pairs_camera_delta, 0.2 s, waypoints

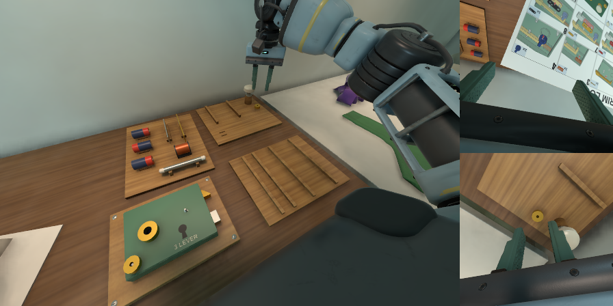R 107 -235 535, 0 68 73, -98 -16 15, 34. L -376 16 14, -19 34 92, -89 34 -30, 110. Base. Head -27 48. Camera 338, 0 -67 -74

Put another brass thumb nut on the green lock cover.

R: position x=+2 y=-2 z=+7 rotation rx=+0.5 ry=-0.3 rz=-0.4 | L: position x=+0 y=+0 z=+0 | head pan=+0.1 tilt=-0.1
